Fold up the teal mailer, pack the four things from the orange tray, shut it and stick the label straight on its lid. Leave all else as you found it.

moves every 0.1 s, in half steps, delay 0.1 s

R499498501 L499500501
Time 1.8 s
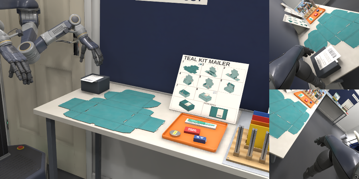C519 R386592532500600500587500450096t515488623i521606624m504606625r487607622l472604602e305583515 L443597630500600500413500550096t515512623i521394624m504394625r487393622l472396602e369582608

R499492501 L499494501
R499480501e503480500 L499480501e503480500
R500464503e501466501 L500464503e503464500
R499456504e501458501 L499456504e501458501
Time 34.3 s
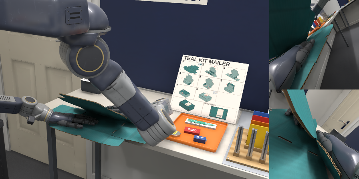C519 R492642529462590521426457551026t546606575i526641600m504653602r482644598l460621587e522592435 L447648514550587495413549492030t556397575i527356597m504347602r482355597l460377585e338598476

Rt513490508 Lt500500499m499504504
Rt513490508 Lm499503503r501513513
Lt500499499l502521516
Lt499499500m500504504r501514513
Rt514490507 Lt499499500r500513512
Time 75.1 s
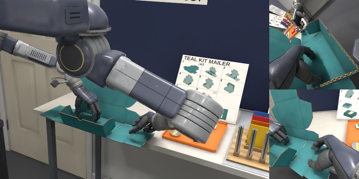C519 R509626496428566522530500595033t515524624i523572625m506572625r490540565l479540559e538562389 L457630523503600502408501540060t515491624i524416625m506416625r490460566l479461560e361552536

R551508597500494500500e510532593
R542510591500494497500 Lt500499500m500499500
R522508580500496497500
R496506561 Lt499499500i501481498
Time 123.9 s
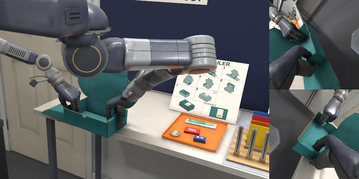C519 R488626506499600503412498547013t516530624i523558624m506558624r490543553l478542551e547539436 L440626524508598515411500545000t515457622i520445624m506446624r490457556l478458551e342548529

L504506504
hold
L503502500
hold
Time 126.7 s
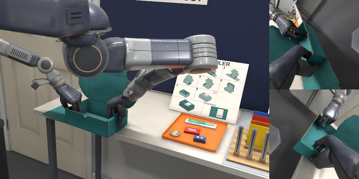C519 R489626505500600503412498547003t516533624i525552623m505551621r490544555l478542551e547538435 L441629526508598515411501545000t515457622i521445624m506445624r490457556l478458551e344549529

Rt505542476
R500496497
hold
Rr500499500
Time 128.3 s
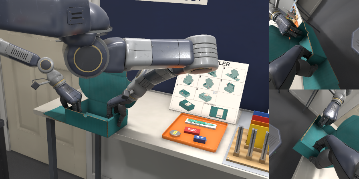C519 R489625505499600502412498547004t516533624i523552623m505552622r490544556l478542551e547538435 L441629526508598515411501545000t515457622i521445624m506445624r490457556l478458551e343549529

R499510499t502529487i499496498m500500499
R499518499t502526489i499497499m500501500
R499526499t501524490i499499499m501502501
R500526497t502522492i500498499m500499499e499522501
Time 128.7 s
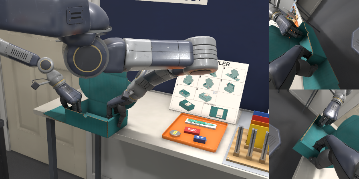C519 R489626505499600503412498547005t516532624i522552623m505553622r490544555l478542551e547539435 L441629526508598516411500545000t515457622i521445624m506445624r490457556l478458551e344549529

Rt501521493
Rt501521493i500499500m500499499
Rt501520493 L499504499i499516492m498519488
Rt501520494m500501501
Ri499500500
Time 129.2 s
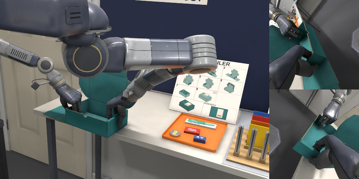C519 R488626505500600503412498547006t516531624i522552623m506553622r490544554l478542551e547538436 L441629526508598516411501545000t515457622i523445624m506445624r490457556l478458551e344549529

Rt501519494 Li497515493
R501524496
Ri501500500
Rt500517495i501501500m500501500 Li499516492
R501526496496504504500t500515496i501502501m500502501
Rt500514496m500502501
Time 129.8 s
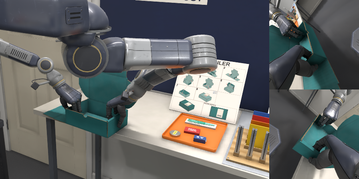C519 R488626505500600503412498547007t516531624i522553623m506553622r490544554l478542551e547539436 L441629526508598516411500545000t515457622i522445624m506445624r490457556l478458551e344549529

R501526496494504503500t500513497i500502501m500502501 Li496513495
R501524496t500510498i500503501m501503501
R504520496497504503500i500502501
R504512496
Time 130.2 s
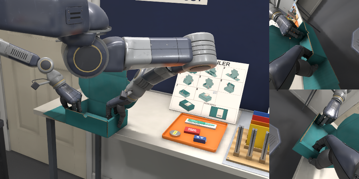C519 R488626505501600502413500549011t516530625i523555624m506556623r490543554l478542551e546537437 L441629526508598516410501545000t516457622i525445624m506445624r490457556l478458551e344549529

R504506496t500511497 Lt504466479i496514494
R504498496l501499501
R504490496t500507498i501502500m500502501r500498504l501498503
R501484496499500504500t499500500i501506501m500506502r500498506l501498506 Li496515493
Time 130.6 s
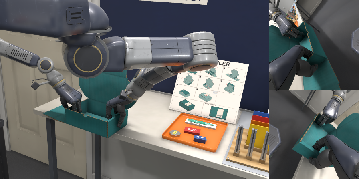C519 R489626505501600501413500550011t516531625i523557625m507557624r490544555l478542551e546536436 L441629526508598515411501545000t516457622i524445625m506445624r490457556l478458551e344549529

R499482496t499497500i501507501m500506501r500498506l501498507
R499484496t500493500i500508500m500507500e501488496
R500490497i500505500m500505500r500500502
R501492499t500494500i500506500m500506500r500500502l500500501 Li497516492
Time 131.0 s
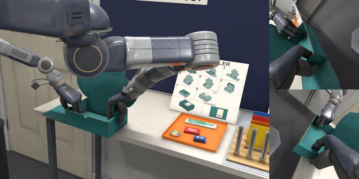C519 R489622504499600501413499550021t515528624i524565625m507565625r490541562l479539559e547534434 L441629526508599515411500545000t516457622i523445625m506445624r490457556l478458551e344549529

R501494499r500500502
R500494497t500496500i500504500m500504500r500500502 Li498517492
Li500519491
R499496499r500499501
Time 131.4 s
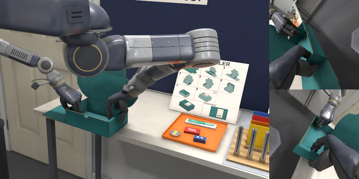C519 R489621504499600501413499550031t515524624i524570625m507570625r490541564l479539559e547534434 L441629526508599515411500545000t515457622i518445624m506446624r490457556l478458551e344549529

Rr500499501
Li497515493
hold
hold
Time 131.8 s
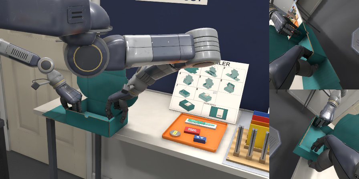C519 R489620504499600501414499550034t515522624i524571625m507571625r490540566l479539559e547534434 L441629526508598515411500545000t517457622i524445624m506446624r490457556l478458551e344549529

hold
R501500499
R501502499
hold
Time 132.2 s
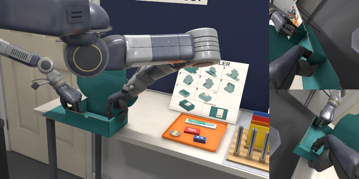C519 R490620504499600501413499550034t515522624i524571625m507571625r490540566l479539559e547534434 L441629526508598515411500545000t517457622i523445624m506446624r490457556l478458551e344549529

hold
hold
R500486500 L499498499
R503470503t500499500i500501500m500501500 L499494499t501473486i498512495m499514492
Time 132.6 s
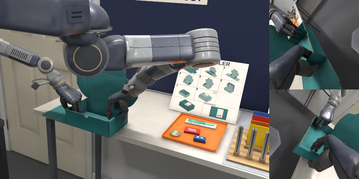C519 R490620505499600501413499550034t515522624i524571625m507571625r490540566l479539559e547533433 L441629526508599515411500545000t517457622i523445624m506446624r490457556l478458551e343549529

R504460504499500499500 Lt500490496i499504498m499505497
R503456503t500498500i500502500m500502500e494464506 L499496499t500501500i500499500m501499500
R496466504500500497500i500502500e494470509 Lt500502500i500498500m504497500
R490482504t500497500i500503500m500503500 Lt499501500i500500499m501499500
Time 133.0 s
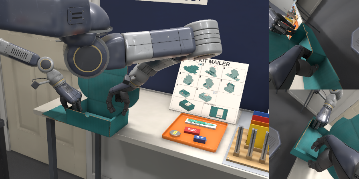C519 R490611506500600500414500550037t515521624i524573625m507573625r490540566l479539559e546527433 L441629526508598515411500545001t518459623i524442625m505444624r490457556l478458551e343549529

R487492504 L500498497t499501500i500499500m501499500
R486498506501502499500t500496500i500503500m500503500 Lt499505500i500495500m501495500
R485500507 Lt499511501i500491501m501493501r500501502l500501501
R483500506501502499500t500497500i500503500m500503500 Lt499509501i500495501m500495501r500502506l501502505
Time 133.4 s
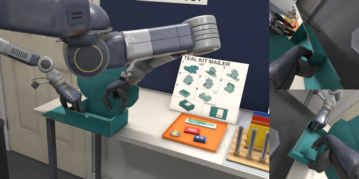C519 R487610508501600501414501551044t515517624i524576625m507576625r490540566l479539559e546525436 L441628526508598516411500545011t516464623i524437625m507439624r490457556l478458551e343548529

R484500504 Lt499510501i500494501m500493501r500501504l500502504
R484500504501502499500t501497500i500503500m500503500 L499498499i500498500r500501503l501501506
R486500506 L499488499t499506501i500496500m500494501r501502504
R484500504501502499500t500497500i500503500m500503500 L499472499m500497500l501500504
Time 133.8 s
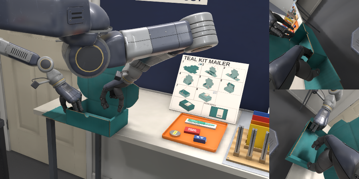C519 R484611509502600501415501552049t515515624i524579625m507579625r490540566l479539559e545524439 L441628526508598516411500545025t515473624i524433625m507433625r490459561l478461557e343548529

R486500506e489488523 L499446499500498500500t500503500i500497500m500497500r500501503l500500502
R484500504499502499500t500497500i500503500m500503500e489486523 L497426500499496499500t500503500i500497500m500497500
R486500506501502499500 L486436503494492494500r500499501
R486500506501502499500t500497500i500502500m500502500 L473454505490488487500t500503500i500497500m500497500r500499501
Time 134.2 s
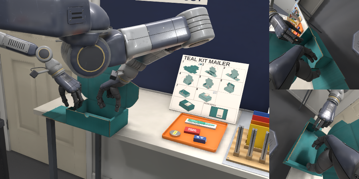C519 R481611511503600501415502553055t515512624i524582625m507582625r490540566l479539559e543522443 L440616526509599515410501543033t515477624i524429625m507429626r490461565l478461559e341542529

R484508504 L463474509486482483500t500503500i500497500m500497500
R484518504i500501500 L456490510483478480500t500503500i500497500m500497500e437544436
R489534503 L453498510481478479500t500504500i500496500m500496500e440550427
R493546501501500499500 L453500510481478479500
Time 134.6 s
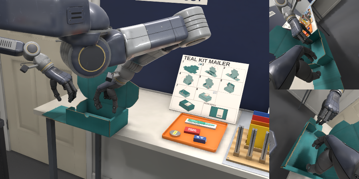C519 R478615512504600501416502554059t515510624i524584625m507584625r490540566l479539559e541523448 L431611529522597504406521526041t515481624i524425626m507425626r490460566l478461559e324550513

R493550499 L452504506481476479500t500505500i500496500m500496500
R494550500e495530520 L448512502484478479500t500503500
R496546499e495530517 L443524495488478478500t500505500i500495500m500495500
R499538499e496528513 L440532489491478477500t500503500i500497500m500497500
